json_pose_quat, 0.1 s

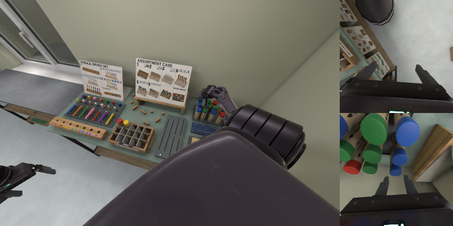R 432 -655 953, 42 -37 -83, 66 75 0, 42. L 510 342 1068, 0 0 -100, 0 100 0, 110. Base. Head -41 54. Camera 110 -48 1633, 44 -38 -81, -65 -76 0
{"right": {"position": [0.432, -0.655, 0.953], "rotation": [0.277, 0.338, 0.894, -0.104], "gripper": 0.042}, "left": {"position": [0.510, 0.342, 1.068], "rotation": [0.001, 0.000, -1.000, 0.001], "gripper": 0.110}, "base": [0.000, 0.000, 0.000], "head": [-0.711, 0.948]}

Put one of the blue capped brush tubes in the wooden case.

{"right": {"position": [0.432, -0.655, 0.936], "rotation": [0.277, 0.336, 0.894, -0.103]}}
